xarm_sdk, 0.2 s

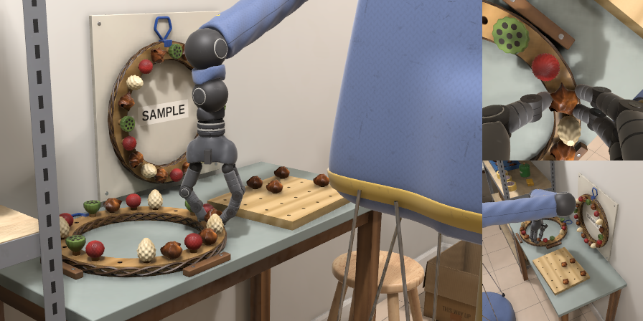R 584 -16 57, -3 0 -100, -84 -55 2, 29, tips 0 -26 176, 15 26 178, -15 25 178. Base. Camera -429 1027 546, 65 -72 -25, -74 -67 0
arm.set_servo_cartesian([584.4, -16.0, 56.5, 178.7, 0.9, -56.9])
arm.set_gripper_position(160)
arm.move_thumb(0.0, -25.8, 176.4)
arm.move_index(15.2, 25.6, 177.9)
arm.move_middle(-15.2, 25.2, 177.6)
base.move(0.0, 0.0, 0.0)

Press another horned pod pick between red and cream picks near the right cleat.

arm.set_servo_cartesian([585.1, -16.3, 51.2, 178.7, 0.9, -56.9])
arm.set_gripper_position(170)
arm.move_thumb(0.0, -27.4, 176.4)
arm.move_index(15.2, 27.1, 177.9)
arm.move_middle(-15.2, 26.7, 177.6)
